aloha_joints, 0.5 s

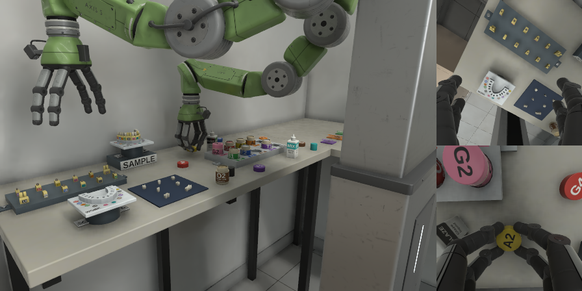R joints -16 15 12 72 137 123 64, 523 -69 33, 0 0 -100, 0 100 0, 12, tips 19 -14 146, 18 14 146, -18 14 146, -18 -15 146. L joints 26 -34 90 59 115 154 -150, 403 352 207, -1 0 -100, 52 -85 0, 126, tips 18 74 147, 18 -74 147, -18 -74 147, -18 74 147. Torso joints 831. Base. Camera -251 579 304, 68 -69 -26, -71 -71 1
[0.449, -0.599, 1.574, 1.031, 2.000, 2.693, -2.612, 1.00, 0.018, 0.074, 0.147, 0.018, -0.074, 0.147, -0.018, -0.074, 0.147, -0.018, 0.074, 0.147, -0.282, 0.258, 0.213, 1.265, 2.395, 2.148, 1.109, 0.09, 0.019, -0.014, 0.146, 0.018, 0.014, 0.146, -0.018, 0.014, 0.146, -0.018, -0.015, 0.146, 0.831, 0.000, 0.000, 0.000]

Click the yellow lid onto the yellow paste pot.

[0.449, -0.599, 1.574, 1.031, 2.000, 2.693, -2.612, 1.00, 0.018, 0.074, 0.147, 0.018, -0.074, 0.147, -0.018, -0.074, 0.147, -0.018, 0.074, 0.147, -0.150, -0.010, 0.523, 1.465, 2.075, 2.603, 0.657, 0.00, 0.018, -0.006, 0.143, 0.018, 0.002, 0.141, -0.018, 0.001, 0.141, -0.018, -0.003, 0.142, 0.831, 0.000, 0.000, 0.000]
